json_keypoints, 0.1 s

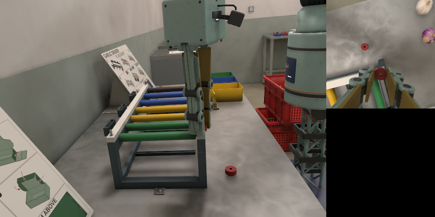R 592 791 164, 1 0 -100, 38 92 0, 27. Base. Camera 599 1302 372, 13 -94 -32, -99 -10 -9
{"arm": {"points": [591.7, 791.0, 284.0, 583.5, 769.0, 164.1, 601.3, 812.2, 164.0]}, "base": [0.0, 0.0, 0.000]}

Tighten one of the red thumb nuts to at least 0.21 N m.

{"arm": {"points": [591.4, 790.2, 284.1, 579.3, 777.7, 164.1, 602.9, 802.7, 164.0]}, "base": [-0.1, 0.0, 0.000]}
